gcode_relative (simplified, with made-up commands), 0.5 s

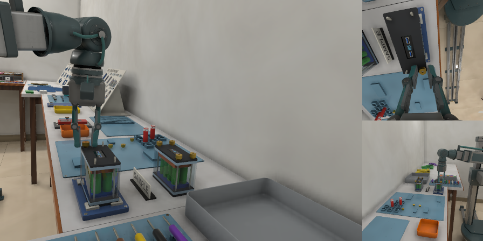R 267 -477 916, 0 0 -100, 12 99 0, 22. Base. Camera -307 -379 1086, 84 -50 -19, -50 -86 9

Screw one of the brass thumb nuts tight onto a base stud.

G91 G1 X0.0 Y0.0 Z0.0 A0.0 B0.0 C56.6 S22.4
